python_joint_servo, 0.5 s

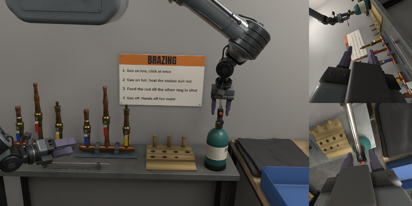R joints -14 56 1 91 -63 -32 78, 356 -510 1031, 17 -1 -98, -4 -100 0, 50. L joints -30 27 -61 69 30 56 -113, 64 63 964, 66 -75 -5, 39 40 -83, 50. Torso joints 727. Base. Camera -892 -335 1472, 94 9 -32, 10 -99 3
right.servo_j([-0.241, 0.975, 0.012, 1.596, -1.106, -0.556, 1.368])
right.gripper.move(0.050)
left.servo_j([-0.525, 0.474, -1.073, 1.196, 0.517, 0.986, -1.974])
left.gripper.move(0.050)
torso.move(0.727)
base.move(0.000, 0.000, 0.000)

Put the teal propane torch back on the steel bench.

right.servo_j([-0.624, 1.025, 0.266, 1.878, -1.089, -0.538, 1.490])
left.servo_j([-0.525, 0.475, -1.073, 1.197, 0.517, 0.984, -1.974])
